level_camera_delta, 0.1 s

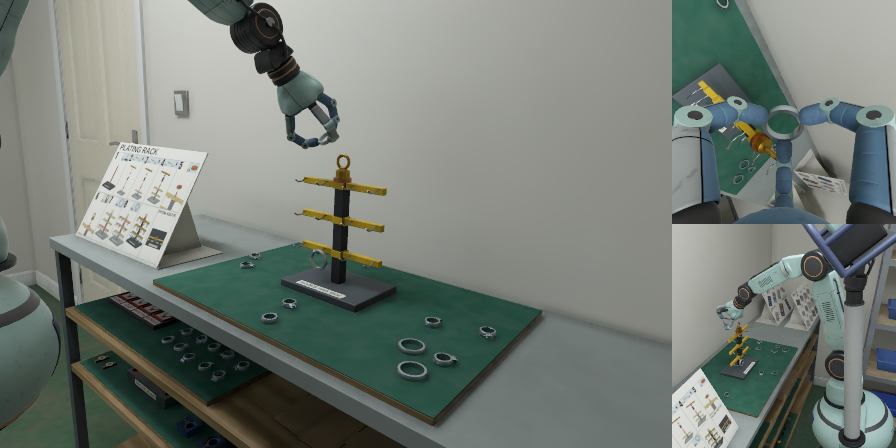R -14 41 949, 54 77 34, 84 -49 -22, 36, tips 0 -27 131, 22 13 131, -23 13 131. Base. Camera 356, 1 23 97, 100 -4 0

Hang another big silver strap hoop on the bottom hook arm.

R517481445516503474485t500513493i483490488m517489487 B500500500
